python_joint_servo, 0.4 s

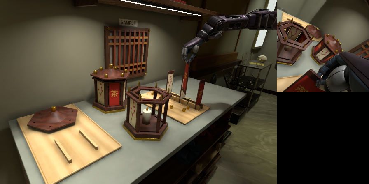R joints 104 78 -111 130 67 -50 33, 427 -223 302, 2 -1 -100, 89 46 1, 0, tips 13 34 104, 20 47 105, 5 47 105, -9 35 47, -18 36 43. Torso joints 851. Base. Camera 264 618 446, 42 -82 -37, -88 -48 6
arm.servo_j([1.819, 1.361, -1.938, 2.270, 1.172, -0.872, 0.570])
arm.gripper.move(0.000)
arm.move_thumb(0.013, 0.034, 0.104)
arm.move_index(0.020, 0.047, 0.105)
arm.move_middle(0.005, 0.047, 0.105)
arm.move_ring(-0.009, 0.035, 0.047)
arm.move_little(-0.018, 0.036, 0.043)
torso.move(0.851)
base.move(0.000, 0.000, 0.000)

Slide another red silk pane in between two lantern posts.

arm.servo_j([1.877, 1.216, -1.909, 2.203, 1.434, -0.827, 0.260])
arm.move_thumb(0.015, 0.046, 0.099)
arm.move_index(0.019, 0.041, 0.103)
arm.move_middle(0.005, 0.041, 0.103)
arm.move_little(-0.018, 0.036, 0.042)
torso.move(0.852)
